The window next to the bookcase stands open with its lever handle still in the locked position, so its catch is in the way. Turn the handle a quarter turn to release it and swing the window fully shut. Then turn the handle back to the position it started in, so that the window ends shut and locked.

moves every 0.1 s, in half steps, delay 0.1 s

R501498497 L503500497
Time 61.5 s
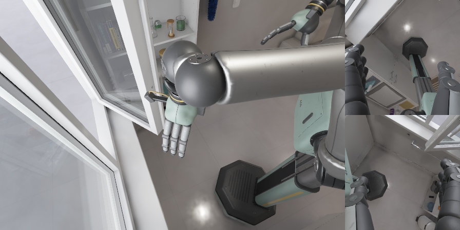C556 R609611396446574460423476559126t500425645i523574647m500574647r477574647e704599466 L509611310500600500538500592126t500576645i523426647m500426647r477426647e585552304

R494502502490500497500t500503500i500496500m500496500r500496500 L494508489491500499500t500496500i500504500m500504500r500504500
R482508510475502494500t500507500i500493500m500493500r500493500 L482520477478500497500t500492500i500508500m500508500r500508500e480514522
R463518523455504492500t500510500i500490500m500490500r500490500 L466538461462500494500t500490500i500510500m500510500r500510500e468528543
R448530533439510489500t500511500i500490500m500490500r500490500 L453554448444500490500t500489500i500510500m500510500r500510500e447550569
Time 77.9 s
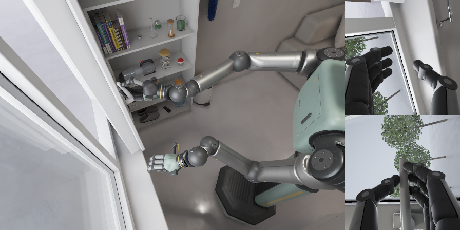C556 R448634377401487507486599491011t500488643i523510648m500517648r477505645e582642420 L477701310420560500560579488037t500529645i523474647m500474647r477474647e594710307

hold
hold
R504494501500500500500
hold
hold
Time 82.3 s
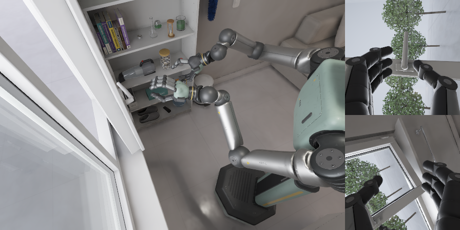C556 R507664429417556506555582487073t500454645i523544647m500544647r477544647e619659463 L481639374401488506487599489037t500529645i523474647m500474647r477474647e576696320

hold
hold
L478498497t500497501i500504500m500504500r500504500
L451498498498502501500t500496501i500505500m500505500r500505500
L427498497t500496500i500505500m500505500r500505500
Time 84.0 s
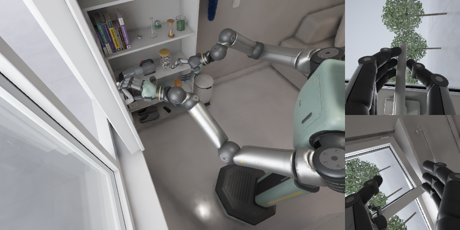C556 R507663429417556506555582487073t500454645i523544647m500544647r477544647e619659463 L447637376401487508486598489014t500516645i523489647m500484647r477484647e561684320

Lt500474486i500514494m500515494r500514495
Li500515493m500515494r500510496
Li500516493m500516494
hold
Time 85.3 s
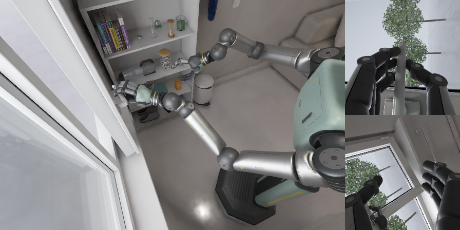C556 R507663429417556506555583487073t500454645i523544647m500544647r477544647e619659463 L439637369402487518485598489010t500512644i523488647m500485647r477498642e558685311

L446500453499516498500
L450500458499514498500
L459500467499512498500
L471500476497510499500
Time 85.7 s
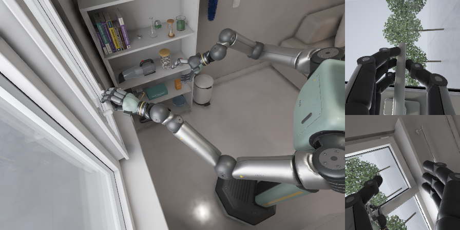C556 R507664429417556506555582487073t500454645i523544647m500544647r477544647e619659463 L428637362405488529484598491010t500512644i523488647m500485647r477498642e554683303

L479500482497506499500t500478488i500518492
R504498499 L484500484499504498500
L487500487499504498500
L487500487
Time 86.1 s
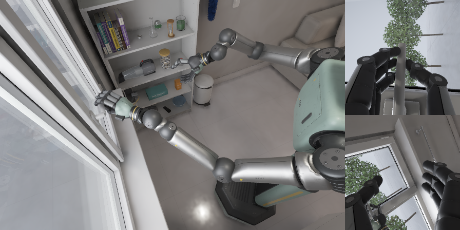C556 R507664429417556506555583487073t500454645i523544647m500544647r477544647e619659463 L424637359407488534484598491010t500512644i523488647m500485647r477498642e552681300

L487500487497502499500
L488500489
L490500491500502500500
hold
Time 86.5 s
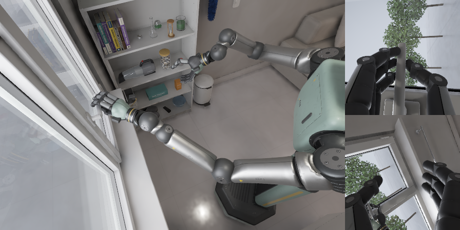C556 R507664429417556506555583487073t500454645i523544647m500544647r477544647e619659463 L422637358407488536484598492010t500512644i523488647m500485647r477498642e551680299

hold
L496500493497498499500
hold
hold
L497504492492498496500
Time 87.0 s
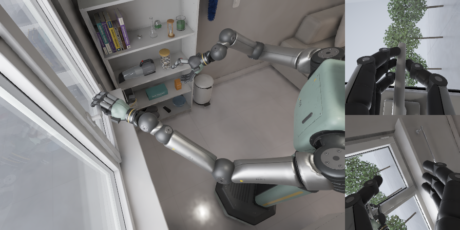C556 R507663429417556506555583487073t500454645i523544647m500544647r477544647e619659463 L422637358408488536484598492010t500512644i523488647m500485647r477498642e551680299

L497508492487498494500
L497514492480498490500t500479489i500519491
L499522492473498488500
L499532490466498486500i500522490
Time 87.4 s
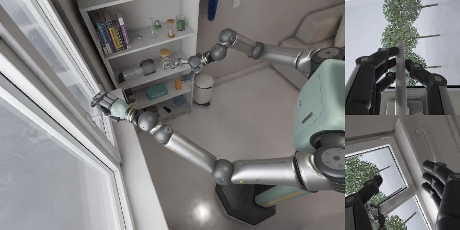C556 R507663429417556506555583487073t500454645i523544647m500544647r477544647e619659463 L422638358407496537488597480010t500511644i523485648m500483647r477498642e549678297

L498538488461498484500
L499536485460498482500
L501536485460498482500
L502534480458498483500
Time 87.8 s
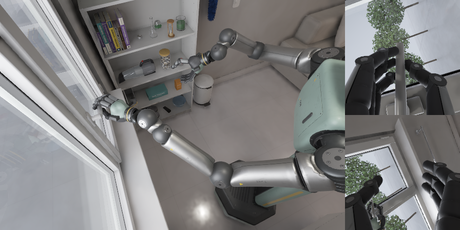C556 R507664429417556506555583487073t500454645i523544647m500544647r477544647e619659463 L423643357408515535497590456010t500511644i523485648m500483647r477498642e546675293

L501534478458498483500t500481490i500524489m500518493
L501530478461498484500
L502530476461498484500
L504530473458496483500
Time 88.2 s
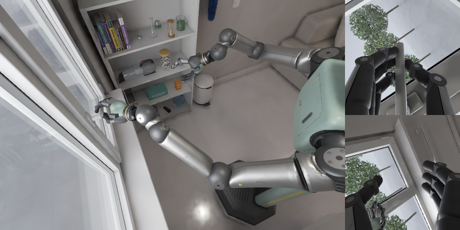C556 R507664429417556506555583487073t500454645i523544647m500544647r477544647e619659463 L424648354410533529506575434010t500511644i523485648m500483647r477498642e543670292

L505530471458496483500
R501498496 L504526469458498483500
L506524468458498483500
L506522468461498484500
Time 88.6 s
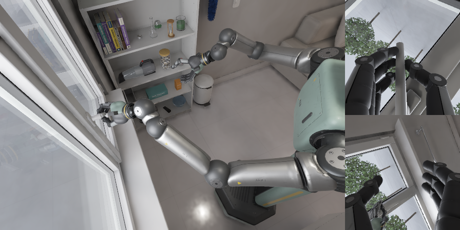C556 R507664429417556506555583487073t500454645i523544647m500544647r477544647e619659463 L425652350414549518513553416010t500511644i523485648m500483647r477498642e540664292

L505520466461498484500
L507518464459496484500
L507516464459496484500
L506514462459498484500
